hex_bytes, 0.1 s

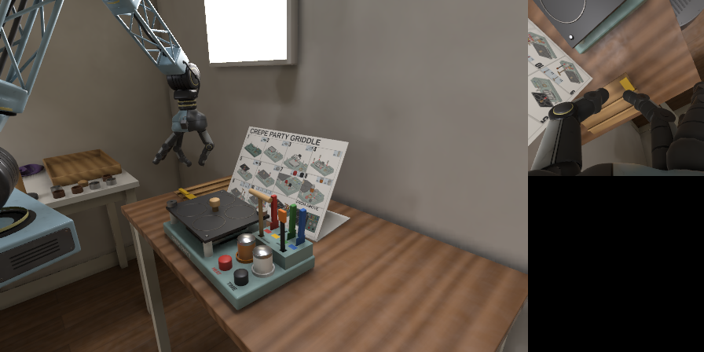R -253 307 1028, 3 100 -5, -100 3 1, 23, tips 0 -24 176, 30 124 157, 0 22 178, -30 124 157. Base. Camera 484, -1 34 94, 100 3 0

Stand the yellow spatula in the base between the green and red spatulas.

7018A98507E47E7684D85800800800800800800800800800800800800800800800
